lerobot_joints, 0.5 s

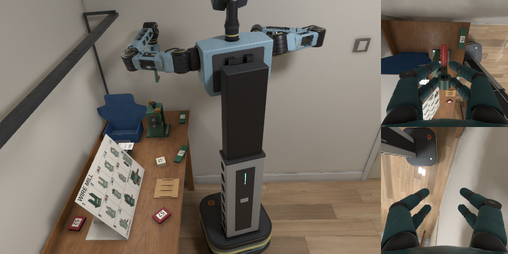R joints 65 76 -67 139 85 -93 62, 329 -239 1141, 0 0 -100, 100 0 0, 55, tips 18 -35 131, 19 36 131, -19 35 131, -19 -36 131. L joints 81 58 -70 91 -93 108 -73, 486 331 1198, -10 3 -99, -25 -97 0, 16, tips 19 16 131, 19 -16 131, -19 -18 131, -19 18 131. Torso joints 887. Base. Camera -1132 419 1897, 80 -13 -59, -22 -97 -8
{"right_j1.pos": 64.9, "right_j2.pos": 75.6, "right_j3.pos": -67.1, "right_j4.pos": 139.1, "right_j5.pos": 85.1, "right_j6.pos": -93.4, "right_j7.pos": 62.1, "right_grip.pos": 49, "right_thumb_x.pos": 18.1, "right_thumb_y.pos": -35.5, "right_thumb_z.pos": 131.0, "right_index_x.pos": 18.6, "right_index_y.pos": 36.0, "right_index_z.pos": 131.0, "right_middle_x.pos": -18.6, "right_middle_y.pos": 35.4, "right_middle_z.pos": 130.9, "right_ring_x.pos": -18.6, "right_ring_y.pos": -35.6, "right_ring_z.pos": 131.1, "left_j1.pos": 80.6, "left_j2.pos": 58.2, "left_j3.pos": -70.1, "left_j4.pos": 90.9, "left_j5.pos": -93.2, "left_j6.pos": 107.8, "left_j7.pos": -72.8, "left_grip.pos": 15, "left_thumb_x.pos": 18.6, "left_thumb_y.pos": 16.3, "left_thumb_z.pos": 131.3, "left_index_x.pos": 18.6, "left_index_y.pos": -16.4, "left_index_z.pos": 130.8, "left_middle_x.pos": -18.6, "left_middle_y.pos": -18.2, "left_middle_z.pos": 131.5, "left_ring_x.pos": -18.6, "left_ring_y.pos": 18.2, "left_ring_z.pos": 131.5, "t1.pos": 887.4, "forward.pos": 0.0, "left.pos": 0.0, "turn_left.pos": 0.0}

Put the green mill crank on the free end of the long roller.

{"right_j1.pos": 64.9, "right_j2.pos": 75.7, "right_j3.pos": -67.1, "right_j4.pos": 139.2, "right_j5.pos": 85.1, "right_j6.pos": -93.4, "right_j7.pos": 62.1, "right_grip.pos": 50, "right_thumb_x.pos": 18.1, "right_thumb_y.pos": -35.6, "right_thumb_z.pos": 131.0, "right_index_x.pos": 18.6, "right_index_y.pos": 36.5, "right_index_z.pos": 130.9, "right_middle_x.pos": -18.6, "right_middle_y.pos": 35.2, "right_middle_z.pos": 130.8, "right_ring_x.pos": -18.6, "right_ring_y.pos": -35.3, "right_ring_z.pos": 131.0, "left_j1.pos": 70.4, "left_j2.pos": 57.1, "left_j3.pos": -74.4, "left_j4.pos": 88.1, "left_j5.pos": -99.1, "left_j6.pos": 94.6, "left_j7.pos": -75.3, "left_grip.pos": 15, "left_thumb_x.pos": 18.6, "left_thumb_y.pos": 16.2, "left_thumb_z.pos": 130.8, "left_index_x.pos": 18.6, "left_index_y.pos": -16.2, "left_index_z.pos": 130.9, "left_middle_x.pos": -18.6, "left_middle_y.pos": 18.8, "left_middle_z.pos": 109.5, "left_ring_x.pos": -18.6, "left_ring_y.pos": -18.7, "left_ring_z.pos": 109.5, "t1.pos": 887.5, "forward.pos": -0.3, "left.pos": 0.0, "turn_left.pos": 0.0}
